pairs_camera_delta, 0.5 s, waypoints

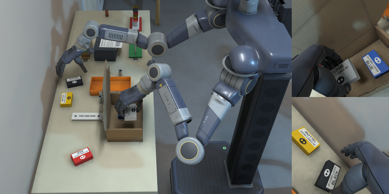R -343 -113 1657, 0 72 69, -95 21 -22, 96, tips 15 -12 123, 21 106 124, 4 106 125, -13 107 122, -28 104 102. L -65 51 1429, 0 72 69, 100 -1 1, 43, tips 15 -16 125, 21 -74 125, 4 -74 126, -12 -73 121, -28 -71 109. Base. Camera 1140, 0 -72 -69

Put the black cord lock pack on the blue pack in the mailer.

R: position x=-1 y=+9 z=+9 grip=-4 thumb thumb_x=+0 thumb_y=+9 thumb_z=+1 index index_x=+0 index_y=-9 index_z=+1 middle middle_x=+0 middle_y=-5 middle_z=+0 ring ring_x=+0 ring_y=-5 ring_z=+0 little little_x=+0 little_y=-3 little_z=+2 | L: position x=-3 y=+5 z=+4 grip=-15 thumb thumb_x=+0 thumb_y=-13 thumb_z=-2 index index_x=+0 index_y=+7 index_z=-1 middle middle_x=+0 middle_y=+2 middle_z=+0 ring ring_x=+0 ring_y=+2 ring_z=+0 little little_x=+0 little_y=+0 little_z=+0
